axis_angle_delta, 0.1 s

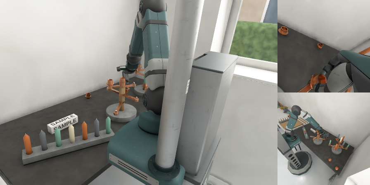R 463 -347 894, -3 -3 -100, 78 -63 -1, 13, tips 15 27 124, 16 64 125, 6 45 63. Base. Camera -203 561 1342, 49 -78 -40, -83 -55 7

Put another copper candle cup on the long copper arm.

position: 0.1 0.1 -0.2; rotation: 0.56 -0.57 0.61 0.2; gripper: 0.0; thumb: 0.1 1.1 -0.2; index: 0.1 -1.1 -0.3; middle: 0.0 0.0 0.0
base: 0.0 0.0 0.0
